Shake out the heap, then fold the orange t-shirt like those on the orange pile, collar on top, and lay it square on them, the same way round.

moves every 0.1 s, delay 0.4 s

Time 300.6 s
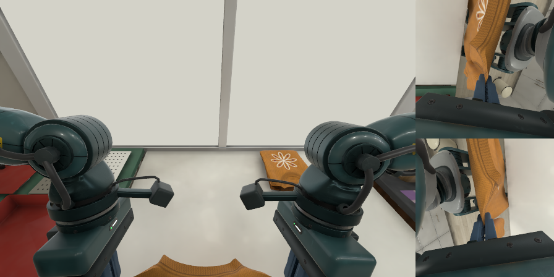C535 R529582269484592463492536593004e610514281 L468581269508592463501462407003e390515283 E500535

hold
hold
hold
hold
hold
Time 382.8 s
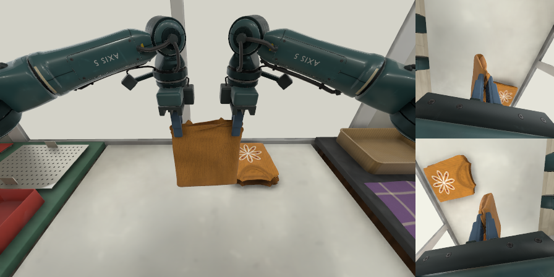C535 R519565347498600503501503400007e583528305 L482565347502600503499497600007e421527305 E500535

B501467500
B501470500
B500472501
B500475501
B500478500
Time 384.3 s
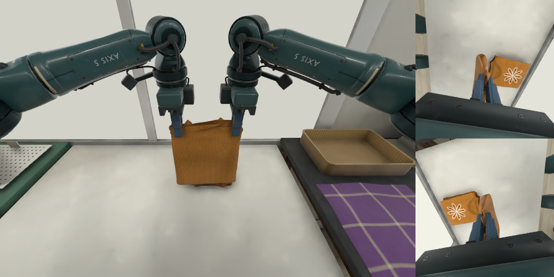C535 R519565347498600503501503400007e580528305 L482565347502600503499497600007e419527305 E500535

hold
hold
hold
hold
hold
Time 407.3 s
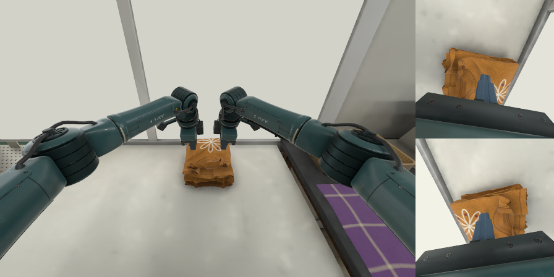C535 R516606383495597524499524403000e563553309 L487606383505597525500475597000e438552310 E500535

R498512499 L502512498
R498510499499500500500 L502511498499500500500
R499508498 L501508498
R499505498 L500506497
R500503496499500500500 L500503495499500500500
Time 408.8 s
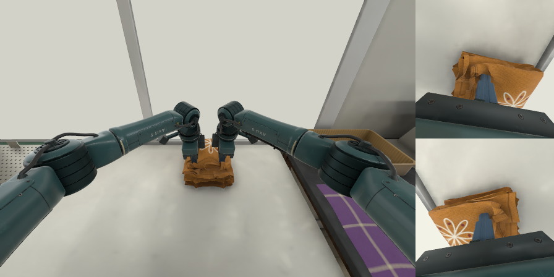C535 R515615375495598517499517401000e565557308 L488615375505598517500483599000e436557309 E500535

R501501492497500500500 L500500492497500500500
R500502492496500500500 L500502492497500500500
R500503492496500500500 L500503492496500500500
R499503492497499500500 L500503492496500500500
R500504492498500500500 L500504492497500500500
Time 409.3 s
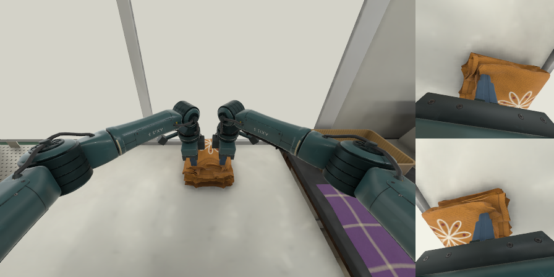C535 R515614371495599512499512401000e567558308 L488614370505599512500488599000e434557309 E500535

R500504493498500500500 L500504493498500500500
R500504494497500500500 L500504494498501500500
R501504496 L500505496498501500500
R500505497499500500500 L500505497
R500504498499500500500 L500504498499500500500
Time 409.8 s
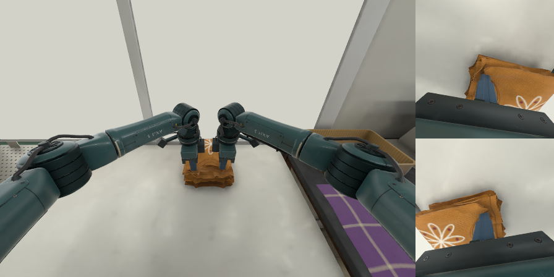C535 R515616367495600507499507400000e568559307 L488616366505600506500494600000e433558308 E500535

R500503499 L500503499
R500502500499500500500 L500502499
hold
hold
hold
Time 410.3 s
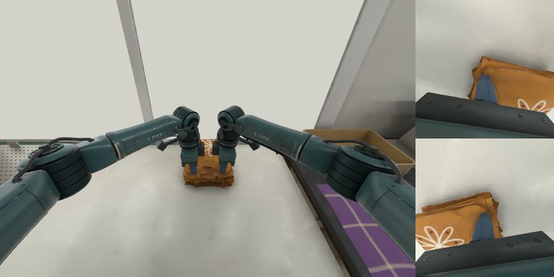C535 R515618365495600504499504400000e568560307 L488618365505600504501496600000e433559308 E500535

R500498500 L500498501
R500495501501500500500 L500495502
R500491503502500500500 L500491503502500500500
R500488505503500500500 L500488504503500500500
R500485506504500500500 L500485505503499500500
R501484506504500500500 L500484506503500500500
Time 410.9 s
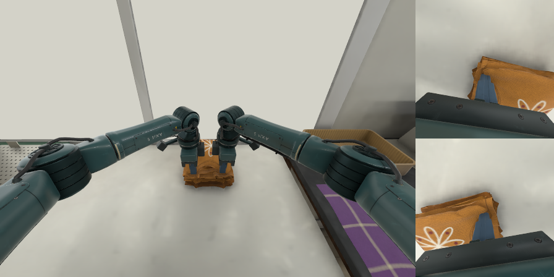C535 R515617365495600504499504400000e568559307 L488617365505600504501496600000e433558308 E500535

R501483505503500500500 L500483506504500500500
R500484505503500500500 L500484505504500500500
R499486505503500500500 L500486505503500500500
R500489504503500500500 L500489504502500500500
R500493502 L500494502
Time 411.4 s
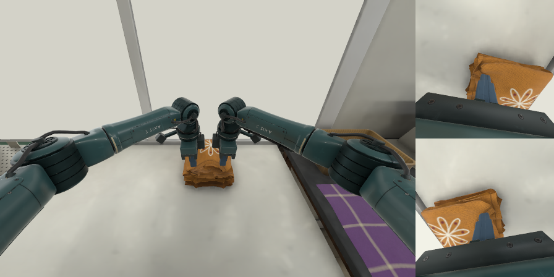C535 R515609368495599510499510401000e569555308 L488609368505599510500490599000e432555309 E500535

hold
hold
hold
hold
R499500505502500500500 L502500505503500500500
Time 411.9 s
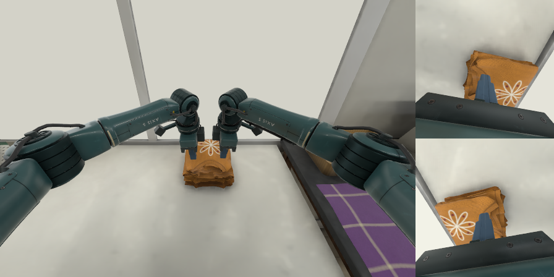C535 R515604370495599514499514401000e570553308 L488604369505599514500486599000e432552309 E500535

R497499510505500501500 L503499510505500499500
R496498513506500502500 L504498513506500499500
R497498514507500502500 L505498515507500498500
R496498515508500502500 L505499516508500498500
R496499516508501502500 L505499517508500498500
R496499517508501502500 L506498518508500498500
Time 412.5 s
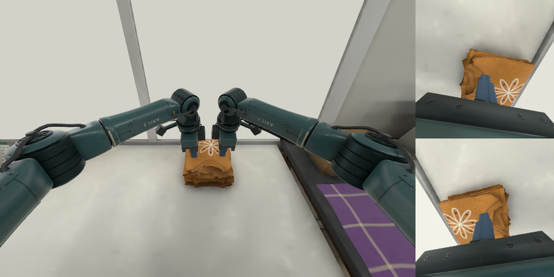C535 R514604373493598520499520402000e569553308 L489604373506598520500480598000e432552309 E500535

R497498518509500502500 L506498518509500498500
R497498517509500502500 L504499518509499498500
R497499516509500502500 L503499517509499498500
R497499516508500502500 L503499516508500497500
R498499515508500503500 L503499515508501497500
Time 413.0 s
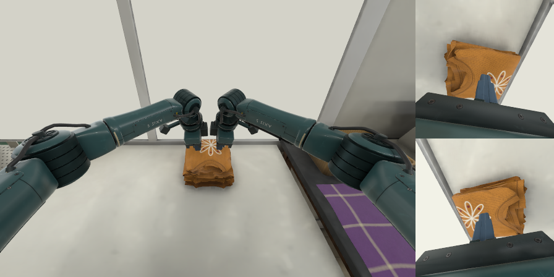C535 R512603383490593534498534406000e568554308 L492603382510593534499466594000e434552309 E500535

R499500514508500503500 L502500514508500497500
R500502513508500503500 L501502514508500497500
R500504514508500503500 L499504514508500497500
R500506514508500503500 L499505514509500497500
R500506513508500504500 L500507513509500497500
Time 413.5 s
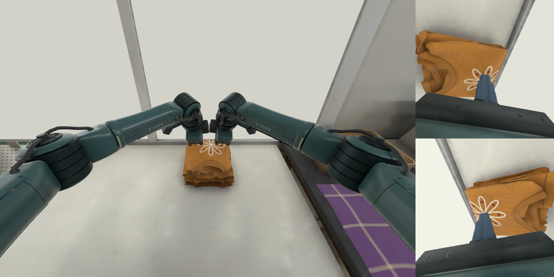C535 R511603391486586548496548413000e568555308 L494603391515586548497452587000e435554309 E500535

R500507511508500503500 L500507511507500497500
R500507509506500502500 L500507508505500497500
R500507506504500502500 L500507506504500498500
R500507503503500501500 L499507504504500499500
R501507502502500500500 L500507502
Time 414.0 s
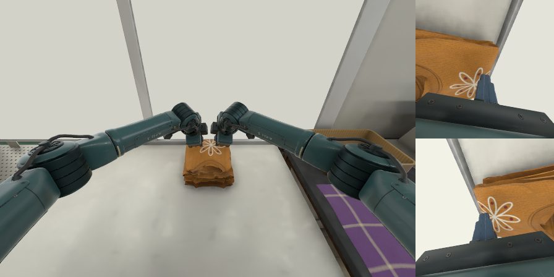C535 R511606398481577561493561421000e569560307 L493606398519577561494439579000e434558308 E500535

R500507502502500500500 L500508502501500500500e501500500
R499508501e499501500 L500508501501500500500
R499508501501500500500 L500507501
R500507501 L500508501501500500500
R501508501 L501508501
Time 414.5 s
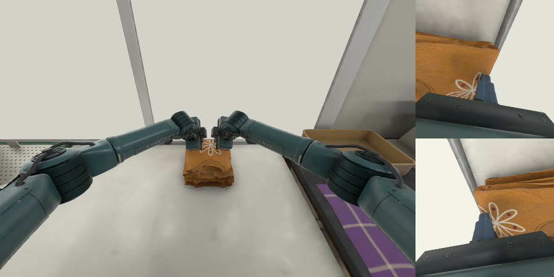C535 R511610400480573565492565424000e569562306 L493610400521573565493435576000e434560308 E500535

R501507501501500500500 L500507501501500500500
R500505500 L499505501
R500504500 L499504500
R500503500 L500503500
hold
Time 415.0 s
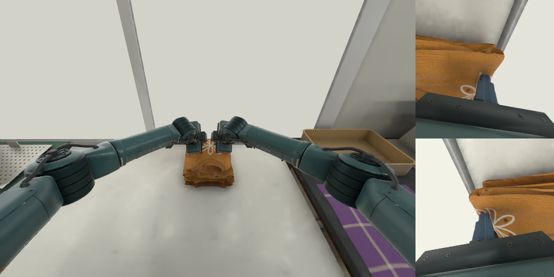C535 R511614401480572566492566425000e568563306 L494614401521572566493434575000e434562307 E500535

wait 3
L500501500
L500502500
hold
hold
R500501501
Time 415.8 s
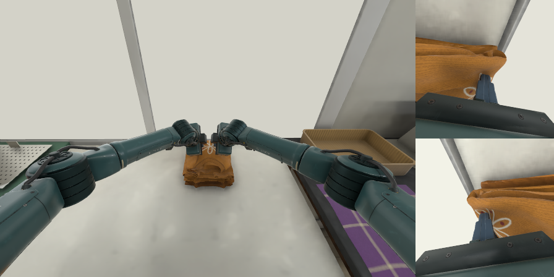C535 R511615401480572566492566426000e568564306 L493615401521572566493434574000e435563307 E500535

hold
hold
R500501500
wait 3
R501497500 L500497500
R501494499499500500500 L500494499
R500491499 L499491499499500500500
R500489499499500500500 L499489499
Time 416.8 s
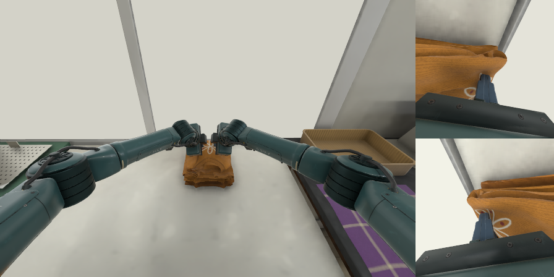C535 R511615401480572566492566426000e568564306 L493615401521572566493434574000e435563307 E500535

R500488499 L500487499499500500500
R500488498499500500500 L500487498499500500500
R501487498498500500500 L499488498498500500500
R501487497498500500500 L499488497498500500500
R502488496498500500500 L499488496498500501500
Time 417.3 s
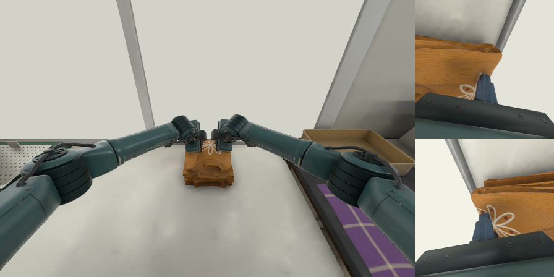C535 R511610400480573565492565425000e570562306 L493610400521573565493435575000e433560308 E500535

R503489494497499499510 L497488494497501501510
R505488492496499498508 L494488492495501502508
R506487489495499498511 L493488490495501502507
R508488487494499497500 L492488487494501503500
R509488486493499497511 L491488485493501503507
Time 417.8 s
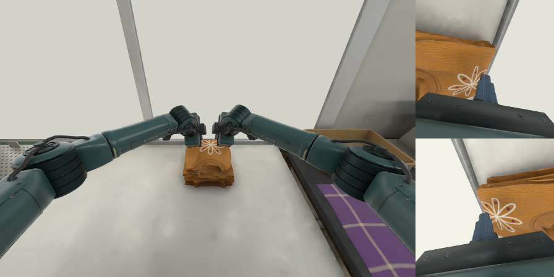C535 R512603398480576562493562422000e572558307 L492603398521576562494438578004e431557308 E500535

R509487485493498497500 L491487484493502503500
R511488484493498496507 L489488484493502504506
R510488483493498496500 L489487483493501504500
R509488483493499497505 L490488483493501503506
R509488484493499497500 L491488484493502503500
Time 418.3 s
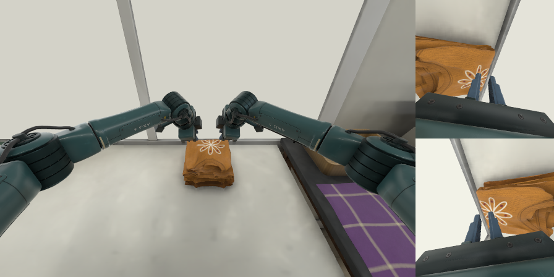C535 R516596391482583553497553415017e577553306 L488596391518583552499447585018e426552308 E500535

R509489485494498497506 L491489485494502503506
R508489485495498497500 L491489485495502503500
R507489485496498498506 L492489485496502502506
R507489484496497498500 L493489484496502502500
R508489484496497497507 L493490483496502502506
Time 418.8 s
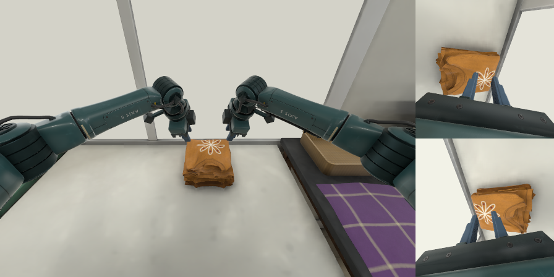C535 R522590382486590541503542409036e581548306 L482590382514590541504458591036e421547307 E500535

R507489484497498497500e509489497 L493489484496503502500
R507490484497498498506 L492489484496503502507
R507490484496497498500 L493489484497503502500
R507490484496497498506 L493490484497503502506
R506490484497497498500 L493490484497503502500
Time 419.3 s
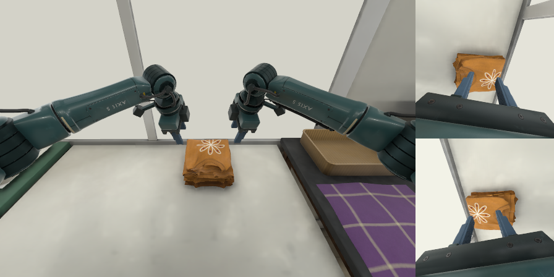C535 R526583373489593534509535407049e586544304 L478584373512593534510465593048e416543306 E500535

R506491485497497498505 L493491485497503502505
R506491486497497498500 L494492486497502502500
R505492487498498499504 L495492487497502502503
R505493488498498499500 L496492488498502501500
R505494490498498499500 L496493490498502501500
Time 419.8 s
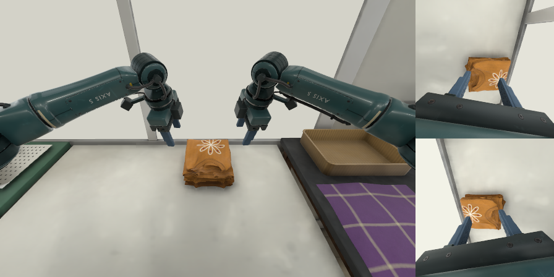C535 R529578364491596528515529406066e591541302 L474578364510595528516470594066e411540304 E500535

R502496495 L497497495
L499500499
hold
hold
L500500500
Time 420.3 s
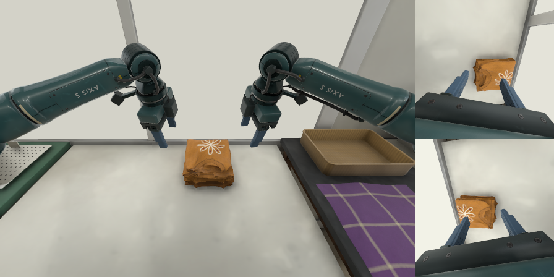C535 R531574359491597525519526405070e594539301 L472574359509597524520474595069e408539302 E500535

hold
hold
hold
hold
hold
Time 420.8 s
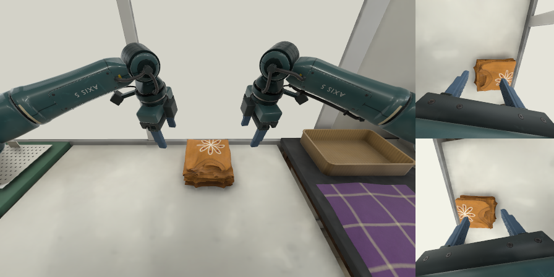C535 R531574359491597524519526405070e594539301 L472574359509597524520475595069e408539302 E500535

hold
hold
hold
hold
hold
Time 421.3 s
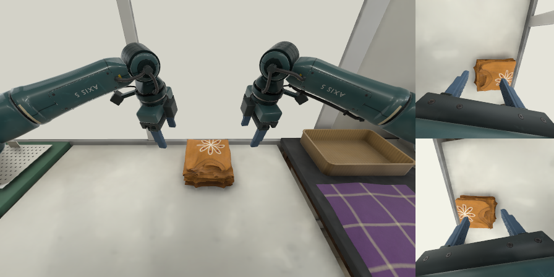C535 R531574359491597524519526405070e594539301 L472574359509597524520475595069e408539302 E500535

done
